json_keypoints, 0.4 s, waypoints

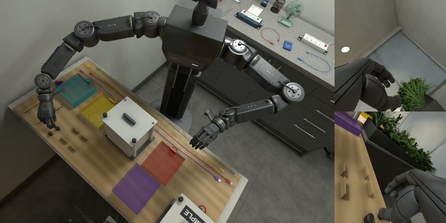R 599 -493 86, 22 11 -97, 87 43 25, 28, tips 12 19 104, 20 60 105, 6 59 105, -8 34 55, -18 33 50. L 546 146 281, 75 -44 -50, -44 25 -86, 26, tips 13 -20 104, 17 -59 105, 3 -58 105, -10 -59 102, -23 -61 92. Base. Camera 890 41 1010, -52 -4 -85, -30 94 14
{"right": {"points": [572.7, -506.7, 202.2, 578.5, -503.4, 80.0, 620.2, -482.8, 92.0], "thumb": [12.1, 18.8, 104.1], "index": [20.4, 59.6, 105.2], "middle": [5.7, 59.1, 105.2], "ring": [-8.2, 34.0, 55.3], "little": [-18.3, 32.7, 49.8]}, "left": {"points": [456.3, 198.1, 341.1, 535.8, 151.6, 260.9, 555.7, 139.9, 300.4], "thumb": [12.6, -20.1, 104.1], "index": [17.4, -58.9, 105.3], "middle": [3.1, -58.2, 105.2], "ring": [-10.2, -59.3, 102.2], "little": [-23.0, -60.5, 91.8]}, "base": [0.0, 0.0, 0.000]}

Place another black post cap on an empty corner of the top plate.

{"right": {"points": [571.6, -515.7, 195.3, 578.2, -513.5, 73.1, 620.5, -493.8, 85.3], "thumb": [12.2, 18.5, 104.2], "index": [20.3, 59.6, 105.2], "middle": [5.7, 59.2, 105.2], "ring": [-8.2, 34.1, 55.3], "little": [-17.9, 32.8, 49.1]}, "left": {"points": [456.3, 198.3, 341.1, 535.8, 151.7, 260.8, 555.8, 140.1, 300.6], "thumb": [12.7, -19.9, 104.1], "little": [-23.0, -60.6, 91.8]}}
